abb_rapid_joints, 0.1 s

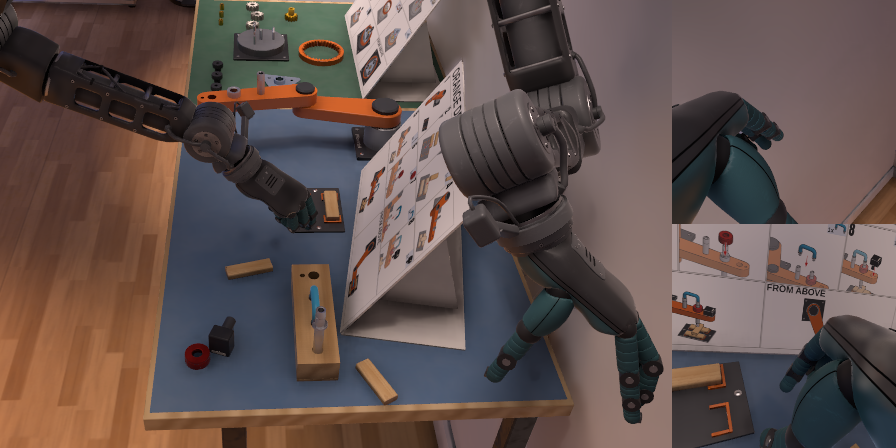R joints -16 35 -77 109 -13 -30 37, 1 42 811, -28 20 -94, 58 82 0, 23, tips 15 20 124, 15 73 125, 6 43 74, -10 40 66. L joints 29 19 -28 105 -9 -109 91, 585 240 1116, 26 -9 -96, -37 -93 -1, 96, tips 15 12 123, 21 -106 124, 4 -106 125, -13 -107 122. Torso joints 530. Camera 957 -28 1628, -75 11 -65, 9 99 7
T_ROB_R: MoveAbsJ [-15.9,35.2,-77.3,108.6,-12.7,-30.0,37.2], vmax, fine, tool0;
T_ROB_R: g_MoveTo 22.9;
T_ROB_R: Set_thumb [15.0,20.4,124.1];
T_ROB_R: Set_index [15.2,73.5,125.5];
T_ROB_R: Set_middle [5.9,43.1,73.7];
T_ROB_R: Set_ring [-9.7,40.2,65.6];
T_ROB_L: MoveAbsJ [29.5,19.3,-28.3,104.6,-9.0,-109.0,91.5], vmax, fine, tool0;
T_ROB_L: g_MoveTo 96.0;
T_ROB_L: Set_thumb [15.0,12.0,123.1];
T_ROB_L: Set_index [21.1,-105.6,124.2];
T_ROB_L: Set_middle [4.0,-106.2,125.3];
T_ROB_L: Set_ring [-12.6,-106.9,121.5];
Set_torso [530.3];

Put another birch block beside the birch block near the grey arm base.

T_ROB_R: MoveAbsJ [-25.1,36.5,-67.6,110.7,-21.6,-28.2,45.2], vmax, fine, tool0;
T_ROB_R: g_MoveTo 23.0;
T_ROB_R: Set_thumb [14.9,20.7,124.0];
T_ROB_R: Set_index [15.1,73.0,125.5];
T_ROB_R: Set_middle [5.8,43.5,73.6];
T_ROB_R: Set_ring [-9.7,40.2,65.7];
T_ROB_L: MoveAbsJ [29.5,19.3,-28.3,104.7,-9.1,-109.0,91.5], vmax, fine, tool0;
